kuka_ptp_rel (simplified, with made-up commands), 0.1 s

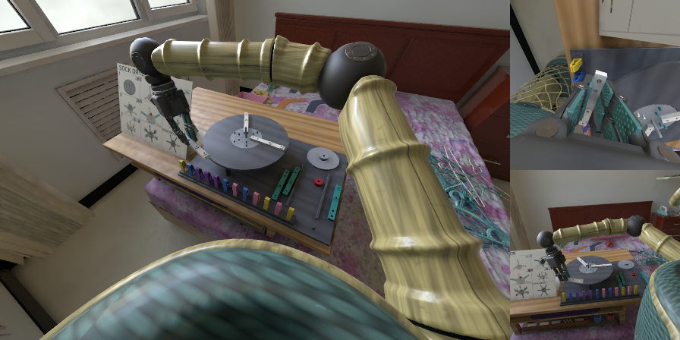R joints 110 -20 90 78 117 99 31, 466 421 151, -10 -22 -97, 92 -39 0, 17. Torso joints 478. Camera 122 30 523, 60 25 -76, 38 -93 0

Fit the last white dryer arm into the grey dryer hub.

PTP_REL {A1 0.73, A2 1.98, A3 -0.81, A4 0.45, A5 2.59, A6 -1.48, A7 7.50}
GRIP(0.0)
SET_torso({t1 -1.7})
